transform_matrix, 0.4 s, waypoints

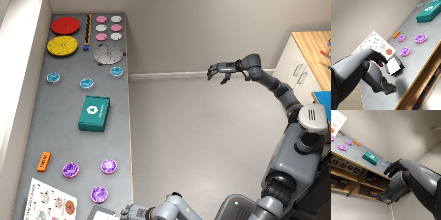R 559 -247 1201, 30 11 -95, 89 33 32, 62, tips 17 7 124, 27 86 125, 6 86 124, -16 86 121. L 537 570 1088, 11 2 -99, -97 -23 -11, 72, tips 17 -2 123, 28 -91 125, 6 -91 124, -17 -91 121. Base. Camera 267 933 2408, 27 -55 -79, -86 -50 5
right matrix: -0.344 0.891 0.298 0.559 0.939 0.328 0.106 -0.247 -0.003 0.316 -0.949 1.201; gripper: 0.062; thumb: 0.017 0.007 0.124; index: 0.027 0.086 0.125; middle: 0.006 0.086 0.124; ring: -0.016 0.086 0.121
left matrix: 0.229 -0.967 0.112 0.537 -0.973 -0.229 0.016 0.570 0.010 -0.112 -0.994 1.088; gripper: 0.072; thumb: 0.017 -0.002 0.123; index: 0.028 -0.091 0.125; middle: 0.006 -0.091 0.124; ring: -0.017 -0.091 0.121
base: 0.000 0.000 0.000

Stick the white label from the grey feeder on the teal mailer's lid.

right matrix: -0.345 0.891 0.297 0.559 0.939 0.328 0.105 -0.247 -0.003 0.315 -0.949 1.201; index: 0.027 0.087 0.125
left matrix: 0.243 -0.964 0.112 0.537 -0.970 -0.241 0.024 0.581 0.004 -0.114 -0.993 1.090; ring: -0.017 -0.091 0.120
